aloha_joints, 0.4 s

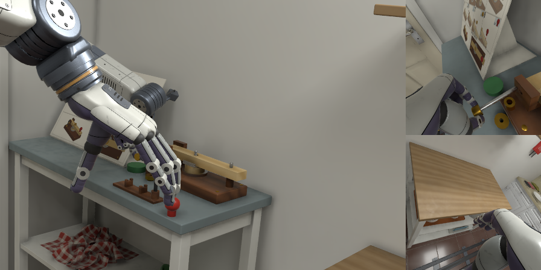R joints -31 118 30 128 -109 52 -113, 488 -282 1161, 0 0 -100, 100 0 0, 96, tips 15 -12 123, 21 106 124, 4 106 125, -13 107 122, -28 104 102. L joints 72 71 -98 95 58 -99 171, 433 555 957, 19 20 -96, 73 -69 0, 7, tips 17 -30 124, 16 -60 126, 6 -45 63, -10 -43 56, -22 -42 51. Torso joints 812. Base. Camera 562 -963 1409, 3 97 -24, 100 -1 8
[1.263, 1.248, -1.702, 1.655, 1.017, -1.728, 2.976, 0.08, 0.017, -0.030, 0.124, 0.016, -0.060, 0.126, 0.006, -0.045, 0.063, -0.010, -0.043, 0.056, -0.022, -0.042, 0.051, -0.545, 2.064, 0.526, 2.237, -1.902, 0.914, -1.964, 1.00, 0.015, -0.012, 0.123, 0.021, 0.106, 0.124, 0.004, 0.106, 0.125, -0.013, 0.107, 0.122, -0.028, 0.104, 0.102, 0.812, 0.000, 0.000, 0.000]

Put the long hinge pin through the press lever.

[1.261, 1.250, -1.703, 1.660, 1.011, -1.726, 2.982, 0.00, 0.021, -0.062, 0.110, 0.022, -0.027, 0.109, 0.006, -0.045, 0.063, -0.010, -0.043, 0.056, -0.021, -0.041, 0.051, -0.548, 2.067, 0.528, 2.235, -1.901, 0.913, -1.962, 1.00, 0.015, -0.012, 0.123, 0.021, 0.106, 0.124, 0.004, 0.106, 0.125, -0.013, 0.107, 0.122, -0.028, 0.104, 0.102, 0.812, 0.000, 0.000, 0.001]
